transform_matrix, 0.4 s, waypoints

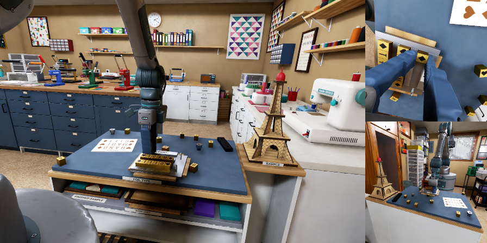R 529 64 48, -6 -2 -100, 97 22 -6, 21. Base. Camera 11 -259 340, 89 35 -30, 38 -92 3
matrix: -0.225 0.973 -0.056 0.529 0.974 0.224 -0.018 0.064 -0.005 -0.058 -0.998 0.048; gripper: 0.021
base: 0.000 0.000 0.000

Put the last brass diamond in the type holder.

matrix: -0.224 0.973 -0.055 0.529 0.975 0.224 -0.017 0.064 -0.004 -0.058 -0.998 0.048; gripper: 0.036
